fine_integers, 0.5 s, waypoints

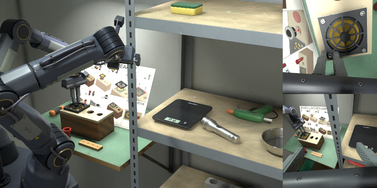R 298 -283 480, 72 48 -50, 51 -86 -9, 110. L 550 225 123, 0 0 -100, -99 17 0, 14. Base. Camera -610 -1095 876, 72 57 -39, 62 -79 -2
29838,-28267,48011,-23854,-5881,-13382,11000,54991,22503,12304,20278,-23967,67,1363,0,0,0

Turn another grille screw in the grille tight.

29859,-28283,48006,-23849,-5881,-13398,11000,54948,22438,12295,27858,-14481,26,0,40,-14,-6
